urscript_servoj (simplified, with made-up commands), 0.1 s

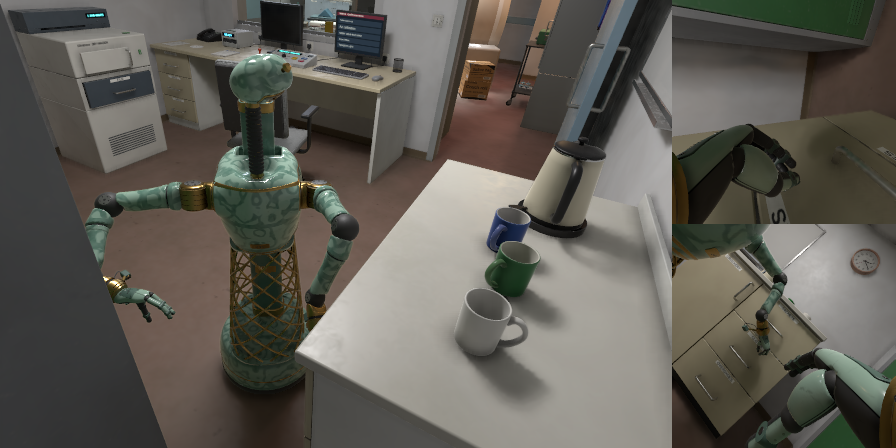R joints 100 88 47 91 -2 -58 -118, 339 -260 640, 22 52 -83, 34 76 56, 81, tips 13 -11 103, 18 89 104, 4 89 105. L joints 103 14 21 99 14 52 -87, 492 188 558, 40 54 -74, -81 59 0, 5, tips 12 -31 104, 18 -48 106, 4 -49 105. Torso joints 423. Camera 1094 82 1440, -82 13 -56, 12 99 6
right: servoj([1.7458, 1.5333, 0.8132, 1.5839, -0.0422, -1.0104, -2.0629])
right: rq_move(0)
right: set_thumb([0.013, -0.011, 0.103])
right: set_index([0.018, 0.089, 0.104])
right: set_middle([0.004, 0.089, 0.105])
left: servoj([1.7936, 0.2479, 0.3714, 1.7218, 0.2519, 0.8993, -1.5166])
left: rq_move(239)
left: set_thumb([0.012, -0.031, 0.104])
left: set_index([0.018, -0.048, 0.106])
left: set_middle([0.004, -0.049, 0.105])
set_torso([0.423])

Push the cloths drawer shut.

right: servoj([1.7559, 1.5428, 0.8192, 1.5909, -0.0588, -1.0108, -2.0435])
right: set_thumb([0.013, -0.010, 0.103])
right: set_index([0.018, 0.090, 0.104])
right: set_middle([0.003, 0.089, 0.106])
left: servoj([1.8128, 0.2107, 0.4159, 1.8097, 0.3130, 0.9902, -1.5349])
left: rq_move(208)
left: set_thumb([0.012, -0.028, 0.104])
left: set_index([0.018, -0.052, 0.105])
left: set_middle([0.004, -0.052, 0.105])
set_torso([0.420])
